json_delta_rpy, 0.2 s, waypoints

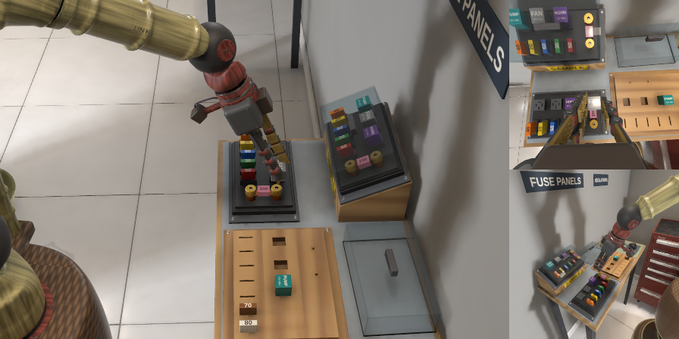R 495 288 103, 40 3 -92, 12 -99 2, 27. Camera 548 -599 906, -8 73 -68, 99 10 0

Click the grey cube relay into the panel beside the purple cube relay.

{"arm": {"position": {"x": -6.3, "y": 49.3, "z": 2.0}, "rotation": {"roll": 0.7, "pitch": 0.1, "yaw": 0.4}, "grip": 0.00}}
